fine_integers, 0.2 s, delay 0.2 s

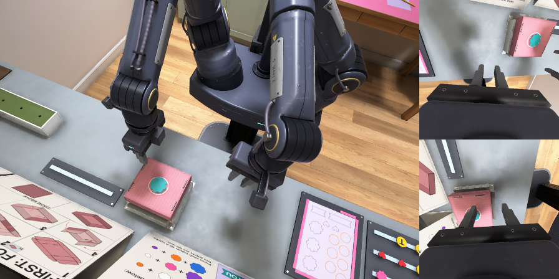R 445 -206 160, 0 0 -100, -100 2 0, 58. L 449 38 204, 0 -21 -98, -3 -98 21, 24. Base. Camera 694 9 745, -50 -12 -86, -36 93 9
44538,-20616,15985,-21931,22445,51,5765,44937,3780,20358,29257,-384,-14,2372,0,0,0

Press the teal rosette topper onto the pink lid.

42046,-25490,17384,-21942,22484,35,5765,44937,3735,20362,29261,-384,-14,2372,8,0,0
